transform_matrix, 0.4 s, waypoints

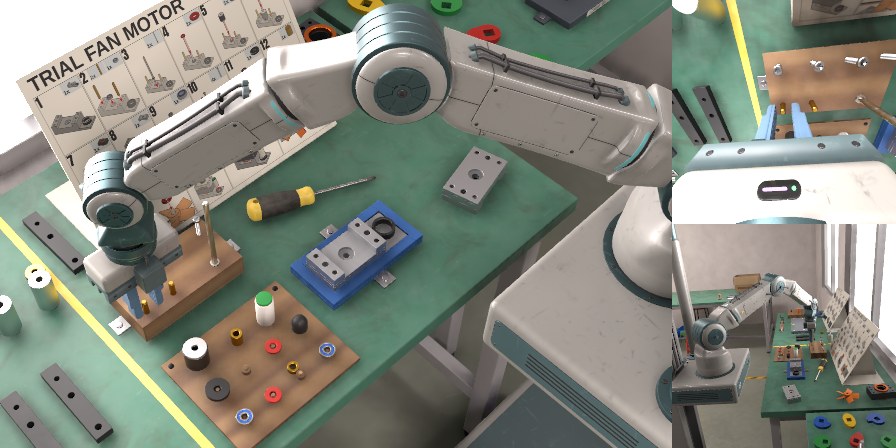R 509 492 61, 0 0 -100, -2 -100 0, 21. Base. Camera -168 802 1117, 45 -43 -78, -69 -72 0
matrix: 1.000 -0.015 -0.003 0.509 -0.015 -1.000 0.005 0.492 -0.003 -0.005 -1.000 0.061; gripper: 0.021
base: 0.000 0.000 0.000

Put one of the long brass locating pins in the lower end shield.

matrix: 1.000 -0.015 0.003 0.509 -0.015 -1.000 0.011 0.492 0.002 -0.011 -1.000 0.056
